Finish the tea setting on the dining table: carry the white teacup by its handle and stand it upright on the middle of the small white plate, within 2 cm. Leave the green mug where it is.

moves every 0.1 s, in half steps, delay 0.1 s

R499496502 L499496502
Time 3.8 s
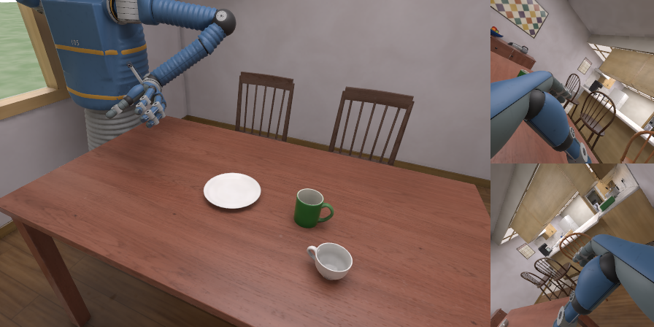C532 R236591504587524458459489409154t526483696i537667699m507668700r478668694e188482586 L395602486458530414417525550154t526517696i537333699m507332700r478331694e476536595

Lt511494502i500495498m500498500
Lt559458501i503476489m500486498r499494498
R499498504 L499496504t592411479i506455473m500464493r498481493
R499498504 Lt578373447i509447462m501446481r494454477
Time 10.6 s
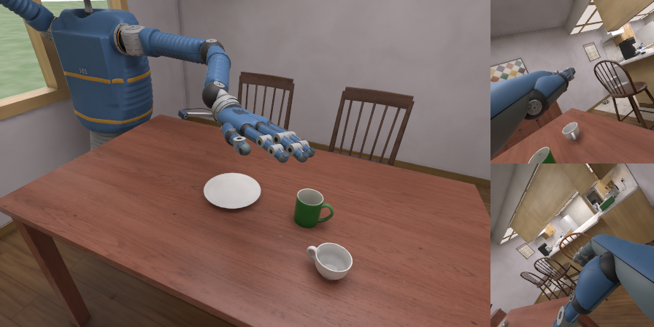C532 R237591504587525458459490409154t526483696i537667699m507668700r478668694e195487605 L508609397524579444449559562046t592335618i547271654m508255662r469269655e465563565

Re516522527 L498548503e491558485
Re516524527 L498548503e493558486
Re516524527 L498548503e493558486
Re517526525 L499548502e493558486
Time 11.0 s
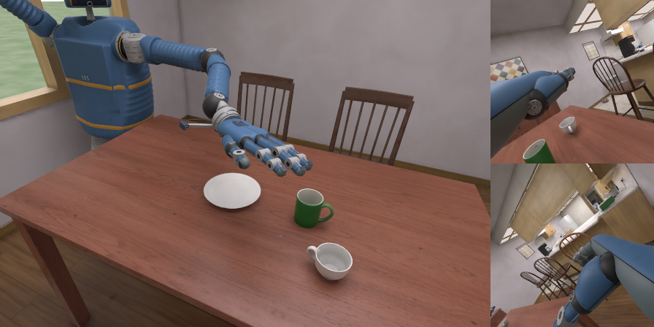C532 R236591504587525458459490409154t526483696i537667699m507668700r478668694e197489610 L508618397524579444449559562046t592335618i547271654m508255662r469269655e465572565

Re517526525 L499546502e493556486
Re517526525 L499544504e493556486
Re517528525 L498538503e493554488
Re517528525 L499536504e493554488
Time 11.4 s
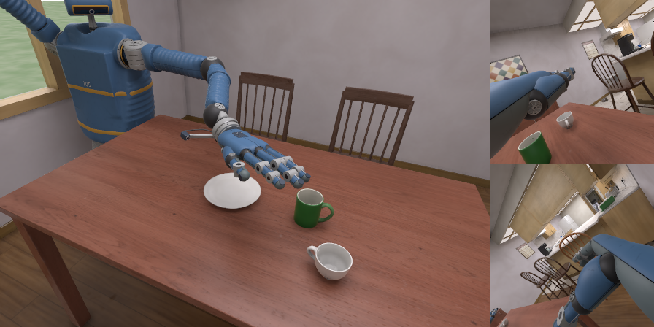C532 R237591504587524458459490409154t526483696i537667699m507668700r478668694e199493616 L508626396524579444449559562046t592335618i547271654m508255662r469269655e465580565

Re515526521 L499530502e493548488
R499498502e513524516 L499528502e492542487
Re511520509 L498524503e492534487
Re508518505 L498520503e493528488
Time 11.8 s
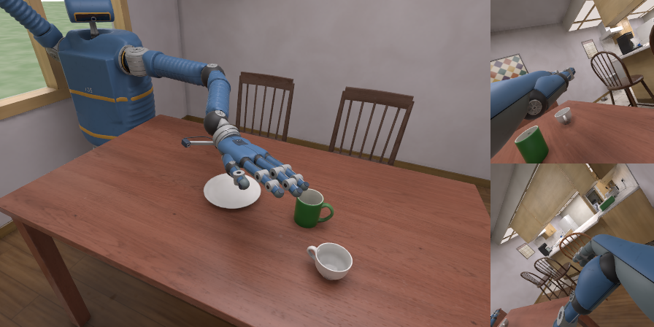C532 R237591504587524458459490409154t526483696i537667699m507668700r478668694e202497622 L508633396524579444449559562046t592335618i547271654m508255662r469269655e465589565

R498498503 L498516503e493522488
L499510502e492518487
hold
hold
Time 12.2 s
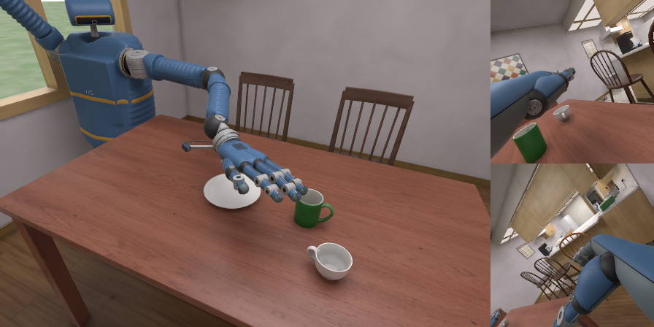C532 R236591504587524458459489409154t526483696i537667699m507668700r478668694e202498624 L508635396524579444449559562046t592335618i547271654m508255662r469269655e465591565

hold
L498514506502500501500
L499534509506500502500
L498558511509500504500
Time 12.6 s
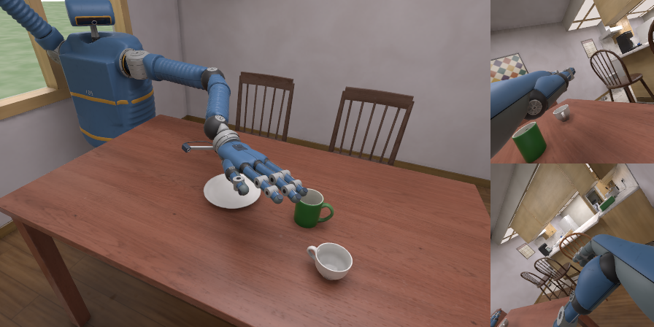C532 R236591504587524458459489409154t526483696i537667699m507668700r478668694e202498624 L508637397524580445448559562046t592335618i547271654m508255662r469269655e465592565

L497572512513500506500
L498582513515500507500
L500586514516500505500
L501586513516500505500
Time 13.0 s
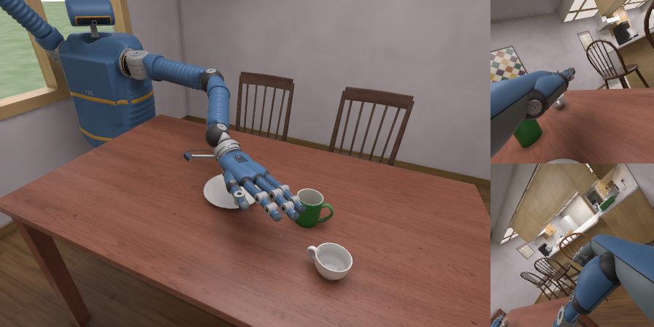C532 R236591504587524458459489409154t526483696i537667699m507668700r478668694e202498624 L508649398521584450447553566046t592335618i547271654m508255662r469269655e464593563

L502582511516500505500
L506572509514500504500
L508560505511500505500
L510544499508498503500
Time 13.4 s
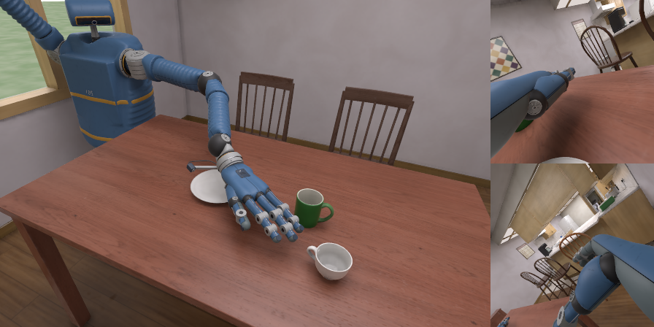C532 R236591504587524457459489409154t526483696i537667699m507668700r478668694e202498624 L508665400518589459446544571046t592335618i547271654m508255662r469269655e461595559

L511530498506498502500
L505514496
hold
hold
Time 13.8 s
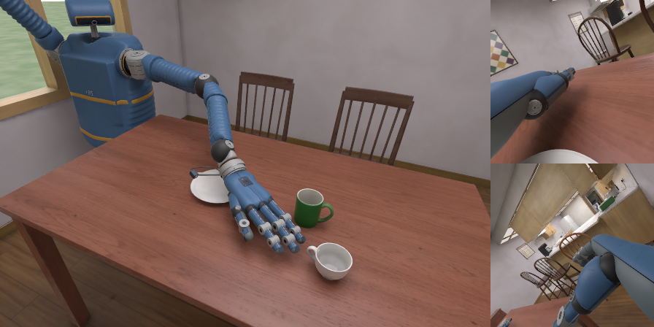C532 R236591504587524457459489409154t526483696i537667699m507668700r478668694e202498624 L510670399517591461445541572046t592335618i547271654m508255662r469269655e459596555

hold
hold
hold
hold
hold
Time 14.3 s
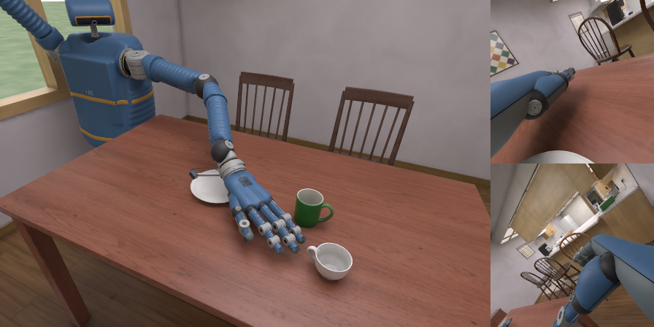C532 R236591504587524458459489409154t526483696i537667699m507668700r478668694e202498624 L510670399518590461445542572046t592335618i547271654m508255662r469269655e459596555

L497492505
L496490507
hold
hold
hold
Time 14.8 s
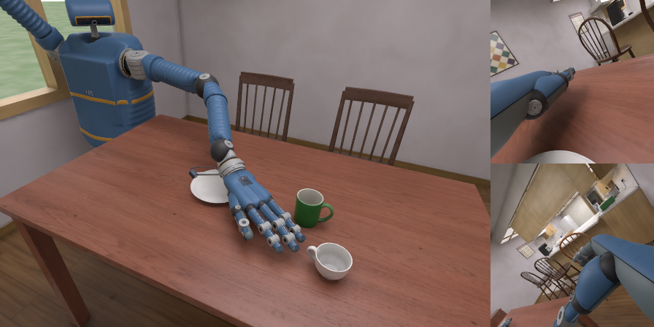C532 R236591504587524458459489409154t526483696i537667699m507668700r478668694e202498624 L510669400518590461445542572046t592335618i547271654m508255662r469269655e459596556

hold
L508498491
L516500482
L521500478
L523498484
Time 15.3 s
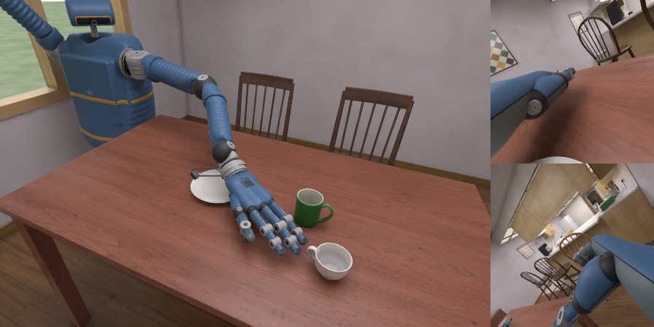C532 R236591504587524457459489410154t526483696i537667699m507668700r478668694e202498624 L511670398517591462445541573046t592335618i547271654m508255662r469269655e457596553

L523494494
L524492504
L520492506
L517494504
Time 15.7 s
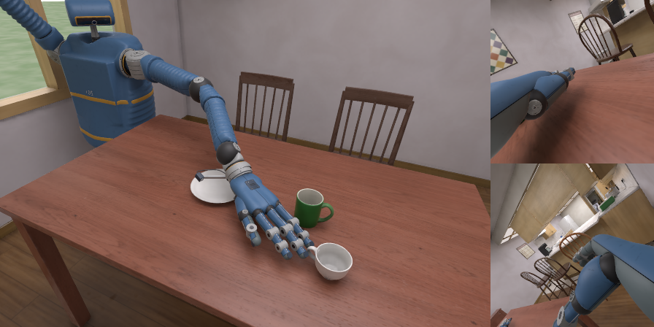C532 R237591504587524458459489409154t526483696i537667699m507668700r478668694e202498624 L515670396517591462445541573046t592335618i547271654m508255662r469269655e454598549

L513494499
L509494494
L505494492
L503494492
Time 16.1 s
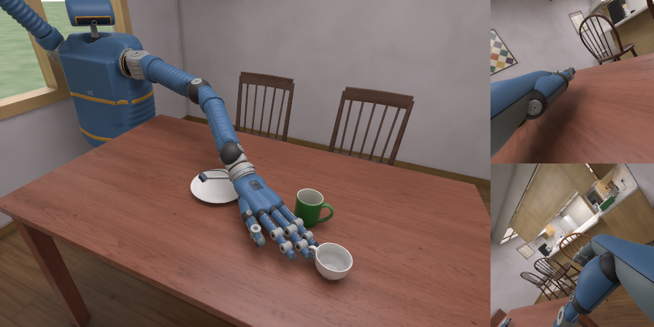C532 R236591504587524457459489410154t526483696i537667699m507668700r478668694e202498624 L518670395517591462445541573046t592335618i547271654m508255662r469269655e451599546

L502494494
L499494497
hold
hold
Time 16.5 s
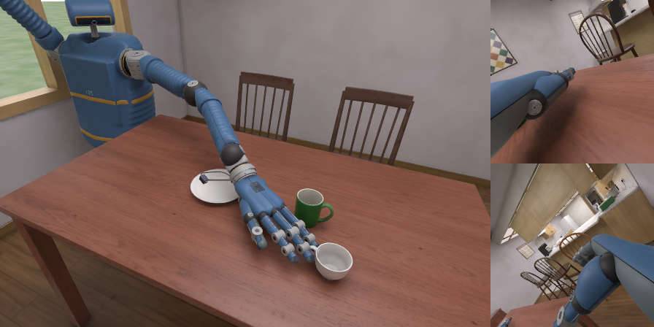C532 R236591504587524458459489409154t526483696i537667699m507668700r478668694e202498624 L518670393517591462445541573046t592335618i547271654m508255662r469269655e449600543

L497494505500500500500
hold
hold
hold
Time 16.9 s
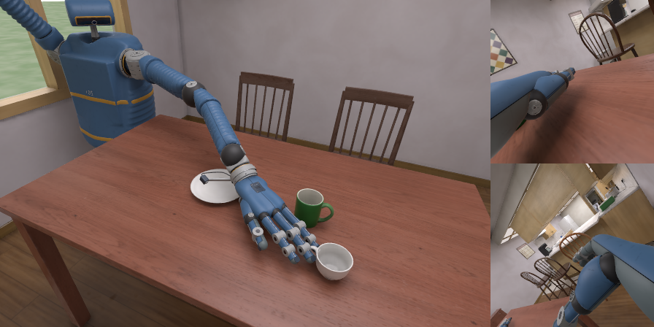C532 R236591504587524458459489409154t526483696i537667699m507668700r478668694e202498624 L519670393517591462445541573046t592335618i547271654m508256662r469269655e447600542

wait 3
L493492510
hold
L492490512
hold
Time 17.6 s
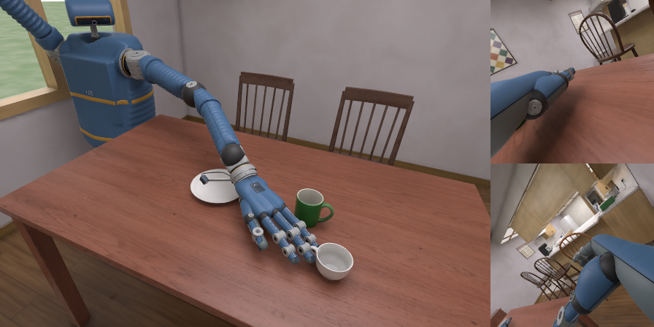C532 R236591504587524458459489409154t526483696i537667699m507668700r478668694e202498624 L519670393517591462445541573046t592335618i547271654m508256662r469269655e448600542

hold
hold
hold
L485488497491496511500
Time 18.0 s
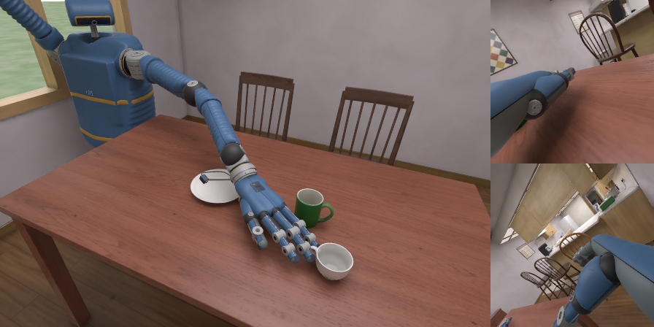C532 R236591504587524458459489409154t526483696i537667699m507668700r478668694e202498624 L519669393517591462445541573046t592335618i547271654m508255662r469269655e448600543

L474482488482492524500
L467474481475488534500
L465470480473488537500
L466466483473488537500
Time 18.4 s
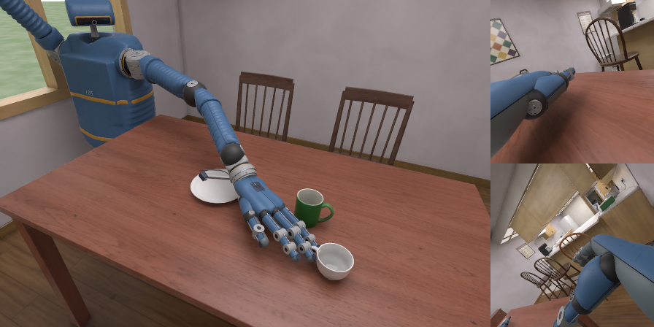C532 R236591504587524458459489409154t526483696i537667699m507668700r478668694e202498624 L515667390508589454437540566046t592335618i547271654m508256662r469269655e448600543

L469466485474488536500
L473466487477490532500r500500499
L475468491480492530500r500501500
L476474496485494523500m499499499
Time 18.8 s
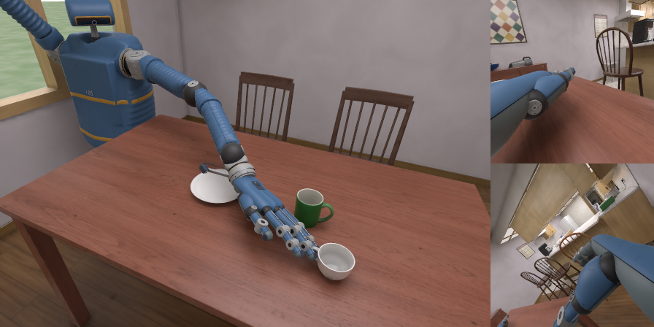C532 R236591504587524458459489409154t526483696i537667699m507668700r478668694e202498624 L510662385493581441424534556046t592335618i547271654m509256663r469269655e448600543

L476480504490496515500
L475486510493498507500m498499499r501501502
L471490515
L469492518
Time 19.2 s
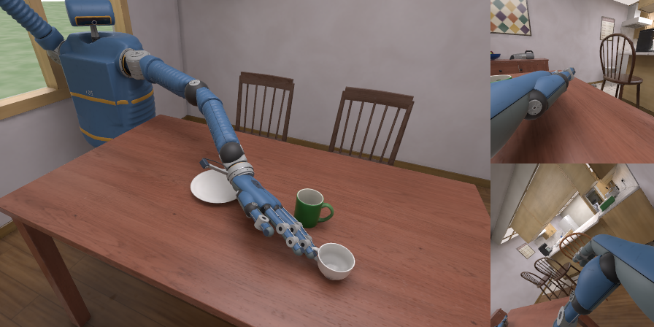C532 R236591504587524458459489409154t526483696i537667699m507668700r478668694e202498624 L508660384489577438421531553046t592335618i547271654m508255662r469269655e450600544

L469494518r501500500
Lm501500501r500499499
hold
Lm501501501
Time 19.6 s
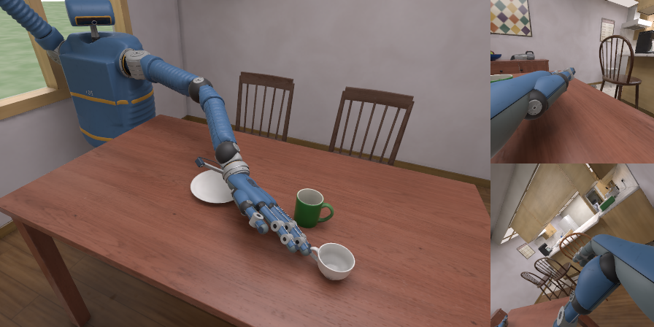C532 R236591504587524458459489409154t526483696i537667699m507668700r478668694e202498624 L504660385489577437421532553047t592335618i547271654m507254662r470269656e454598549

hold
hold
L493494507
hold
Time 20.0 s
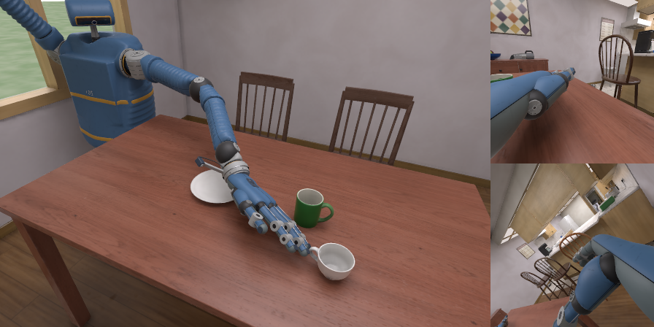C532 R236591504587524458459489409154t526483696i537667699m507668700r478668694e202498624 L504660386488577437421531553046t592335618i547271654m508255663r470269655e454598549

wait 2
L506508513508502488500
L519518519517506478500
L528526523522508469500
L532526523525510466500
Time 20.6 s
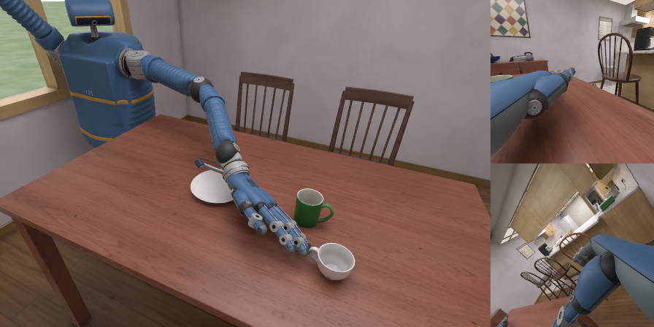C532 R236591504587524458459489409154t526483696i537667699m507668700r478668694e202498624 L505662387491580440423533555046t592335618i547271654m508255663r470269655e454598549

L532520521521508468500
L528514516517506473500
L521504509
L513498502504500493500
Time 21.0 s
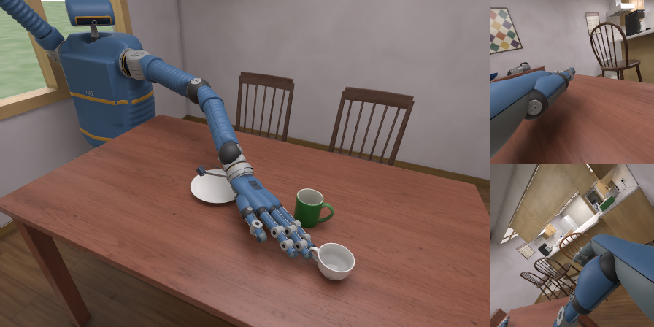C532 R236591504587524458459489409154t526483696i537667699m507668700r478668694e202498624 L511667390503587451433538564046t592335618i547271654m508255663r470269655e451598546

L500486493493496507500
L485476486483492522500
L479466481477488532500
L474460481473488537500
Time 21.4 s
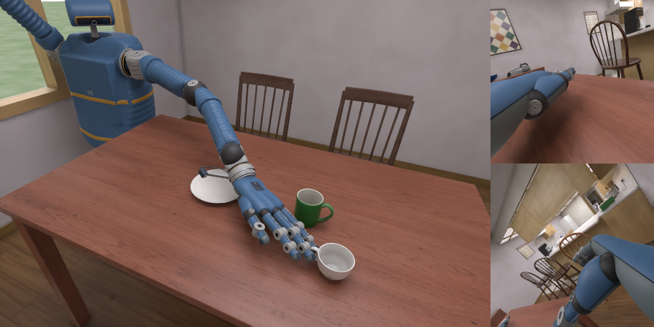C532 R236591504587524458459489409154t526483696i537667699m507668700r478668694e202498624 L513666388501587450432537563046t592335618i547271654m508255663r470269655e448600543

L473458483472488539500
L475456484470488538500
L478458486474488536500
L482460491478490531500m498499499
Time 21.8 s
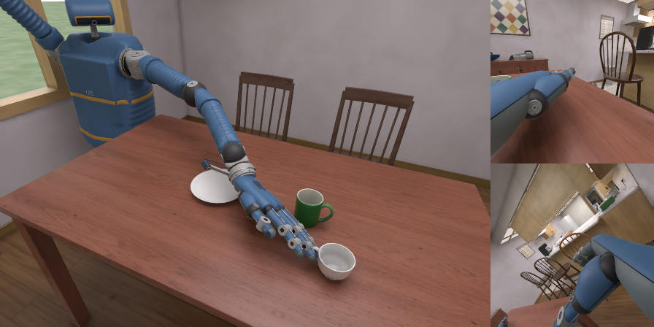C532 R236591504587524458459489409154t526483696i537667699m507668700r478668694e202498624 L509660383488577438420530553046t592335618i547271654m509256663r469268654e448600543

L485470497484494521500
Lm498499498r501502502
Lm498499498
hold
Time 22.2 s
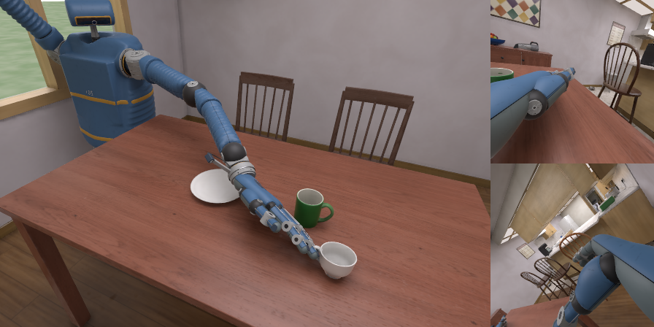C532 R236591504587524458459489409154t526483696i537667699m507668700r478668694e202498624 L507655381481568430415524546046t592335618i547271654m509256663r468268655e448601543

L492492509499500502500m497499498r502501501
Lm498499499
Lm498500500
Lm498500501
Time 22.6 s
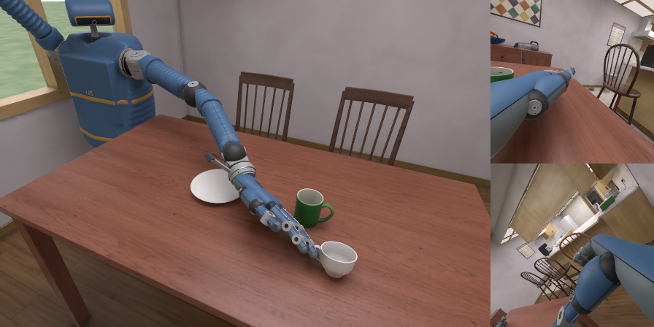C532 R236591504587524458459489409154t526483696i537667699m507668700r478668694e202498624 L507655380480568429414523546046t592335618i547271654m508255662r469269655e448601543

Lm498500500
Lm498499499
hold
L493496510502500497500r502500500
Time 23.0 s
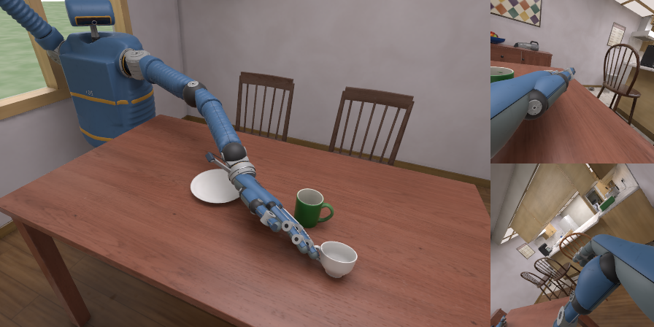C532 R236591504587524458459489409154t526483696i537667699m507668700r478668694e202498624 L507655381480568429414523546046t592335618i547271654m508255662r469269656e448601543

L496508517511504486500
L501518524519508474500m498500500
L505526532525512466500e496510495
L510530535527514463500
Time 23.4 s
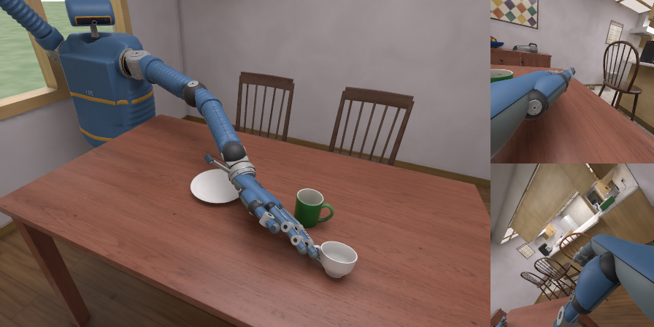C532 R236591504587524458459489409154t526483696i537667699m507668700r478668694e202498624 L508658382484574434418527550046t592335618i547271654m508255662r469269656e449600543

L514530538527514463500m498500501
L511522534522512469500
L501504520508504491500r502499500
L490486505494496513500m498498498
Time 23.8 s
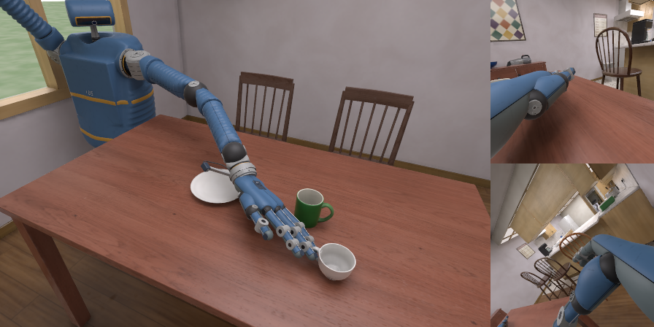C532 R236591504587524458459489409154t526483696i537667699m507668700r478668694e202498624 L511664387494583445427534560046t592335618i547271654m507254662r469270656e449601544

L480472494483492527500m499499499
L478468490480490530500m499501500r501498498
L482474495486494522500r501498497
L484482502491496513500m498500499r501499499
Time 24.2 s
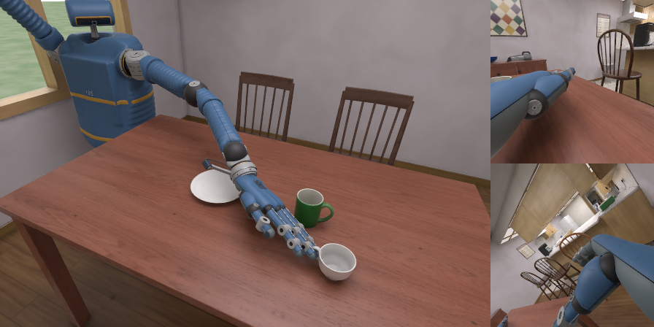C532 R236591504587524458459489409154t526483696i537667699m507668700r478668694e202498624 L510662386488579440423531556046t592335618i547271654m508254662r470267654e449601544

L483488508m498500499r502500500
L481488511r501500499
L475488512
L470488516500502500500m499501501r501499498
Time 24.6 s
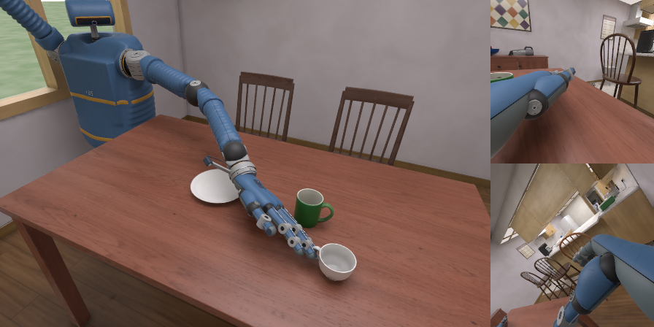C532 R236591504587524458459489409154t526483696i537667699m507668700r478668694e202498624 L508660385485577437420528553046t592335618i547271654m507256662r470267654e451600545

L466492519500504500500m501500500r500501501
L466494519
L465496518m502499500r499502502
L470494516
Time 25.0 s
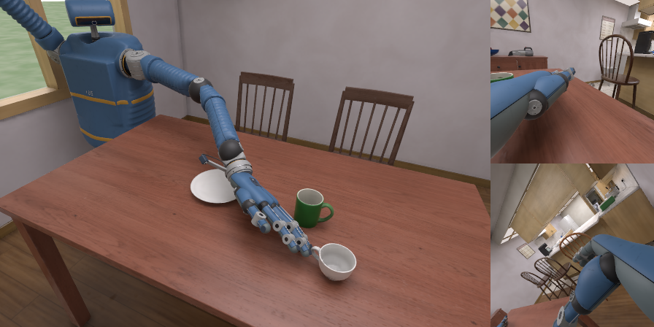C532 R236591504587524458459489409154t526483696i537667699m507668700r478668694e202498624 L504659386485576437421528554046t592335618i547271654m507256662r470268655e454598549

hold
hold
hold
L493494507499502502500
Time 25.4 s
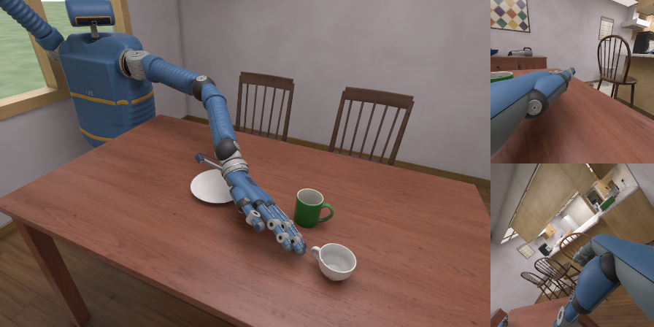C532 R236591504587524458459489409154t526483696i537667699m507668700r478668694e202498624 L501659387485576437421528554046t592335618i547271654m508255662r470269655e456597552

hold
hold
L491486513503502492500
L490476522504502483500
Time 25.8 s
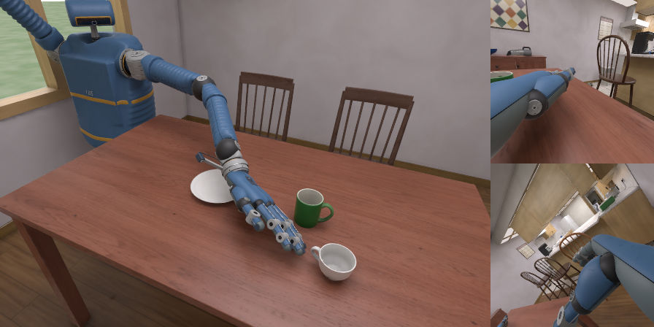C532 R236591504587524458459489409154t526483696i537667699m507668700r478668694e202498624 L501659387484576437421528555046t592335618i547271654m508255662r470269655e457597552

L490458530505502470500
L494442534506504461500
L498432532508506455500
L504426531509506453500
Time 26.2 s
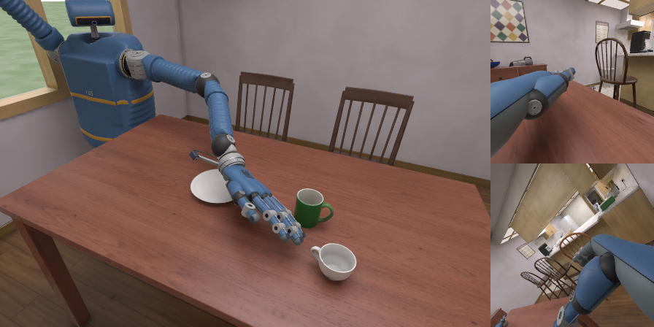C532 R236591504587524458459489409154t526483696i537667699m507668700r478668694e202498624 L501653391497579439427540556046t592335618i547271654m508255662r469269655e462594560

L511426526509506453500
L518426524509506456500
L523432520508506462500
L522442514508504469500
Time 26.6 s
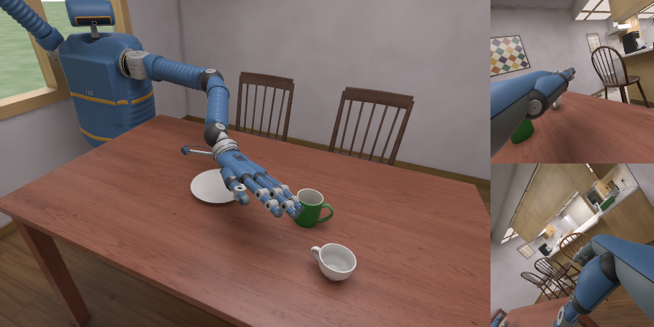C532 R236591504587524458459489409154t526483696i537667699m507668700r478668694e202498624 L504643395514580442440553559046t592335618i547271654m508255662r469269655e464592563

L515460510
L507478504502502489500
hold
L501494503498500499500
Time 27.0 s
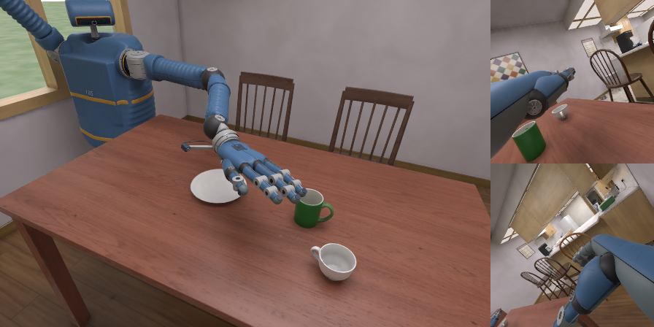C532 R236591504587524458459489409154t526483696i537667699m507668700r478668694e202498624 L507636397524580445449559562046t592335618i547271654m508255662r469269655e465592565

hold
hold
hold
L497512505501500503500
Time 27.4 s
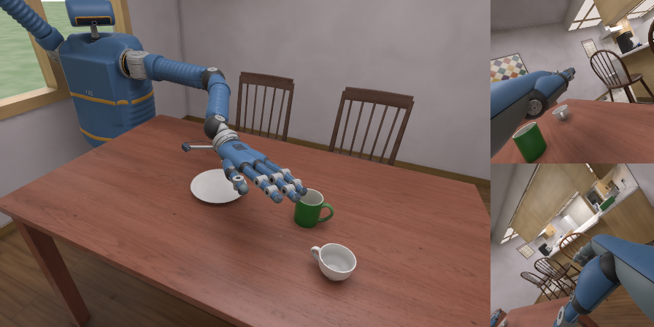C532 R236591504587524458459489409154t526483696i537667699m507668700r478668694e202498624 L507636397524579444448559562046t592335618i547271654m508255662r469269655e465592565

L496530509503500507500
L495550511505498510500
L494562513506498513500
L492570512507498514500
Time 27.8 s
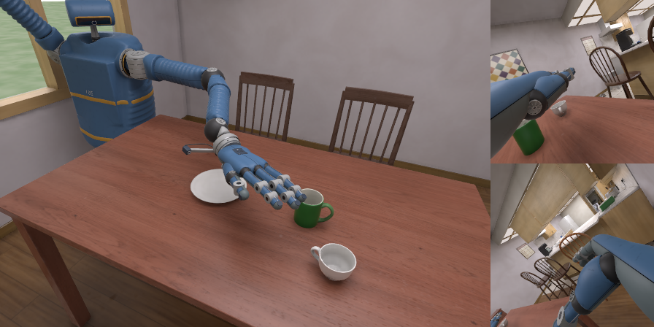C532 R236591504587524458459489409154t526483696i537667699m507668700r478668694e202498624 L507641398521581446446556563046t592335618i547271654m508255662r469269655e465592565

L492576512507498514500
L493576510507498514500
L497578508507498514500
L501572503507498514500
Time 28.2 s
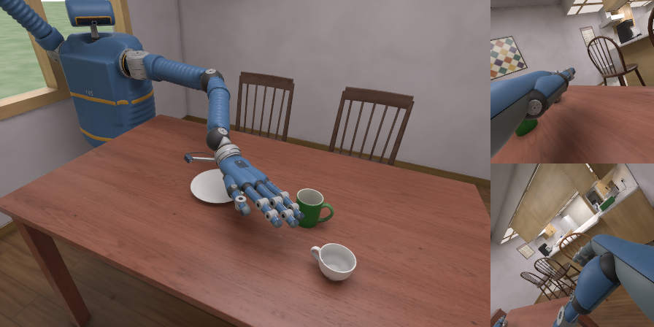C532 R236591504587524458459489409154t526483696i537667699m507668700r478668694e202498624 L506655399515585449441549564046t592335618i547271654m508255662r469269655e464593563

L507568497507498514500
L514556490505498510500
L521546483
L526528481e459530442
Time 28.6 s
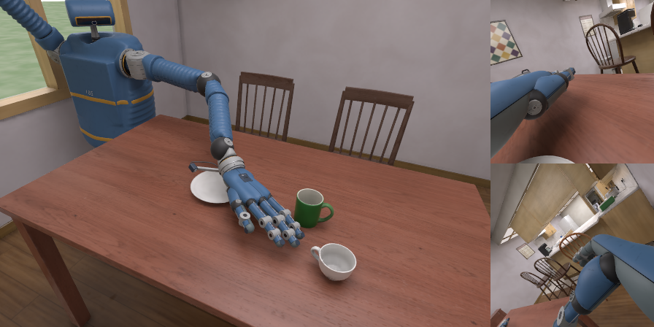C532 R236591504587524457459489410154t526483696i537667699m507668700r478668694e202498624 L507668398508588453437541566046t592335618i547271654m508255662r469269655e460595556

L524512482
L517502489
hold
L503494499
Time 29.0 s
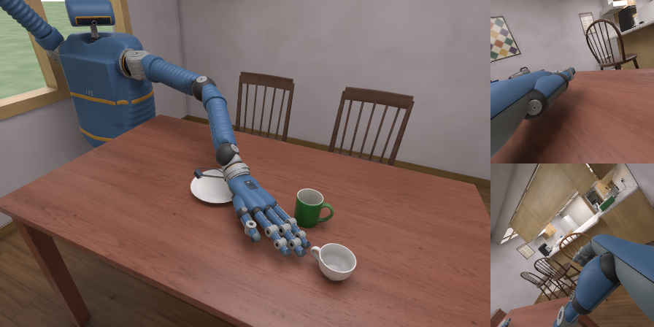C532 R236591504587524457459489409154t526483696i537667699m507668700r478668694e202498624 L510670395508588453437540566046t592335618i547271654m508255662r469269655e457598552

hold
hold
L499494504
hold
